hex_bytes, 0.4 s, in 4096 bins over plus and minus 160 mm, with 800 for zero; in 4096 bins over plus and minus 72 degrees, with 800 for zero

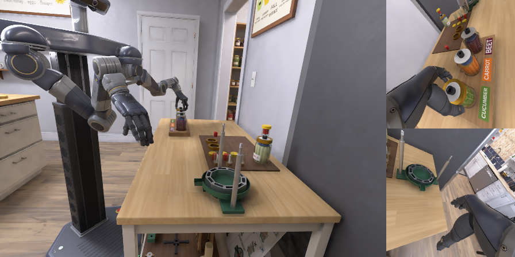R -170 197 552, 0 100 0, 82 0 -57, 96, tips 15 -12 123, 21 106 124, 4 106 125, -13 107 122, -28 104 102. L -87 267 1475, 0 100 0, -73 0 69, 76, tips 21 -1 124, 24 -92 125, 4 -91 124, -10 -43 57, -22 -42 51. Base. Camera 406, 1 28 96, 100 -5 0

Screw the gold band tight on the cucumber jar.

80080080080080080000080080080080080080080080080080080080080080080080B8037ED7FD7FF46F23C7D67D980180181A80180F8218048027F982D80080582E800800800
